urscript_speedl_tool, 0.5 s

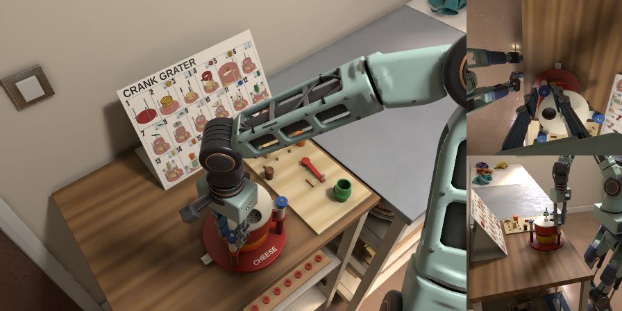R -39 727 394, 0 100 1, -81 0 59, 33. Base. Camera 889, -4 77 64, 100 5 0

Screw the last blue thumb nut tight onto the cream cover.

speedl(in_tool([0.001, 0.001, 0.000, 0.00, 0.00, 1.03]), a=5)
rq_move(222)
set_base([0.000, 0.000, 0.000])
